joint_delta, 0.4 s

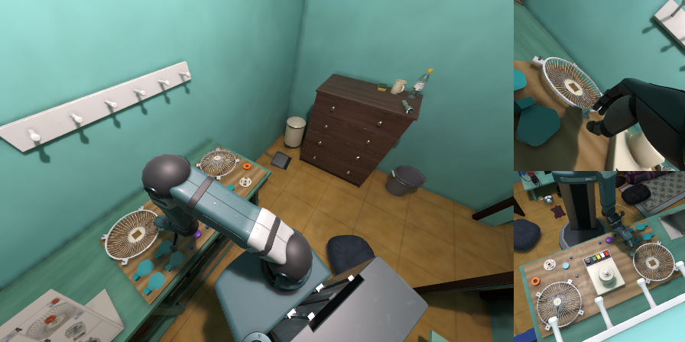R joints -35 53 120 -51 -1, 506 327 872, 30 20 -93, 76 54 36, 24, tips 15 28 125, 21 67 126, 4 66 125. Torso joints 718. Base. Camera 5 132 1666, 54 -35 -77, -54 -84 0

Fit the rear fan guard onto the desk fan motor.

R441544451464508490t500502500i500496500m500496500
